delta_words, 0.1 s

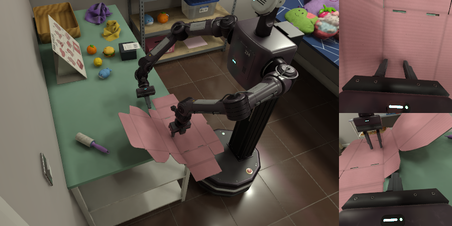R -71 1202 1112, 28 46 -84, -95 1 -31, 0. L 95 1218 927, -8 98 19, 92 0 40, 44. Base. Camera 2015, 3 75 66, 100 -4 0

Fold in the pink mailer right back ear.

R left 8 down 6 near 4 tipleft 1 open 1 L down 4 near 1 tipaway 0 B500500500
